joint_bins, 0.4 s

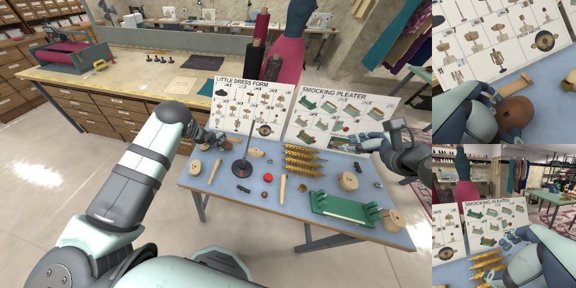R joints 159 65 55 133 70 12 35, 483 -260 317, 50 50 -70, 71 -71 0, 45, tips 12 11 104, 19 68 105, 5 68 105, -8 34 55. L joints 112 -6 -12 80 -32 14 25, 635 107 25, 3 -50 -87, -100 -5 -1, 32, tips 13 -9 94, 13 -69 95, 5 -38 53, -8 -35 48. Torso joints 733. Base. Head 15 49. Camera 131 20 614, 63 18 -75, 27 -96 0

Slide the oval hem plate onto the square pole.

127 128 128 128 128 128 128 143 128 128 128 128 128 128 128 128 128 128 128 128 165 117 126 144 113 116 123 54 128 128 128 128 128 128 128 128 128 128 128 128 128 128 128 128 128 128
